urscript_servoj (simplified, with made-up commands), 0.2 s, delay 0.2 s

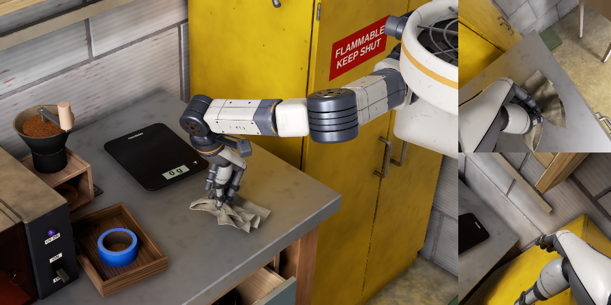R joints 123 2 -86 75 -94 93 -108, 462 79 356, 0 0 -100, 100 0 0, 96, tips 15 -12 123, 21 106 124, 4 106 125, -13 107 122, -28 104 102. L joints 3 103 -21 92 122 -78 -106, 299 445 94, 3 30 -95, 14 94 31, 0, tips 16 -41 124, 21 -53 126, 4 -49 126, -12 -47 122, -27 -49 109. Torso joints 632. Camera -358 1417 1081, 44 -67 -59, -83 -56 1
right: servoj([2.1544, 0.0412, -1.4998, 1.3006, -1.6490, 1.6208, -1.8852])
right: rq_move(0)
right: set_thumb([0.015, -0.012, 0.123])
right: set_index([0.021, 0.106, 0.124])
right: set_middle([0.004, 0.106, 0.125])
right: set_ring([-0.013, 0.107, 0.122])
right: set_little([-0.028, 0.104, 0.102])
left: servoj([0.0532, 1.7958, -0.3675, 1.6022, 2.1303, -1.3547, -1.8542])
left: rq_move(255)
left: set_thumb([0.016, -0.041, 0.124])
left: set_index([0.021, -0.053, 0.126])
left: set_middle([0.004, -0.049, 0.126])
left: set_ring([-0.012, -0.047, 0.122])
left: set_little([-0.027, -0.049, 0.109])
set_torso([0.632])

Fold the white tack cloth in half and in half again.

left: servoj([0.0089, 1.8330, -0.3709, 1.7017, 1.9734, -1.2349, -1.7214])
left: set_thumb([0.022, -0.085, 0.097])
left: set_index([0.019, -0.027, 0.112])
left: set_middle([0.006, -0.035, 0.118])
left: set_ring([-0.013, -0.048, 0.122])
